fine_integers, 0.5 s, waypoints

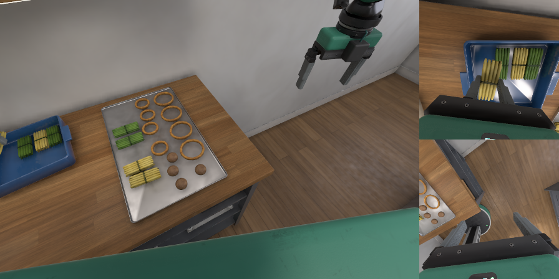R 489 -350 297, 0 0 -100, 0 -100 0, 110. L 583 636 91, 0 -1 -100, 27 -96 1, 38. Base. Camera 128 -9 586, 60 -9 -80, -14 -99 0
48938,-35032,29657,31416,-12,-16,11000,58332,63565,9081,30994,4258,-91,3822,0,0,0

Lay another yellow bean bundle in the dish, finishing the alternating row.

48896,-35041,29665,31424,-13,-5,11000,59464,65990,7431,30604,6972,32,3678,0,-2,1
